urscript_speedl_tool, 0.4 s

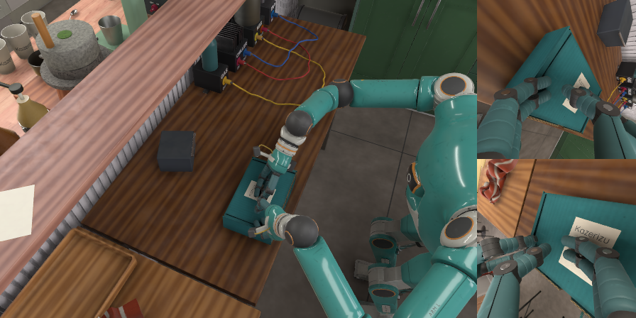R 66 911 564, -42 75 -52, -6 55 83, 15, tips 0 -16 146, 12 15 146, -12 17 147. L 58 915 499, -34 75 57, -20 -65 73, 14, tips 0 16 145, 12 -15 146, -12 -15 147. Base. Camera 1808, 0 79 61, 100 0 0

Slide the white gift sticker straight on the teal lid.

speedl(in_tool([-0.023, 0.057, -0.053, 0.00, 0.00, 0.00]), a=5) # right
rq_move(216) # right
set_thumb([0.000, 0.000, 0.000]) # right
set_index([0.000, 0.000, 0.000]) # right
set_middle([0.000, -0.005, 0.000]) # right
speedl(in_tool([0.000, 0.000, 0.000, 0.00, 0.00, 0.00]), a=5) # left
rq_move(222) # left
set_thumb([0.000, 0.000, 0.000]) # left
set_index([0.000, 0.000, 0.000]) # left
set_middle([0.000, 0.000, 0.000]) # left
set_base([0.000, 0.000, 0.000])
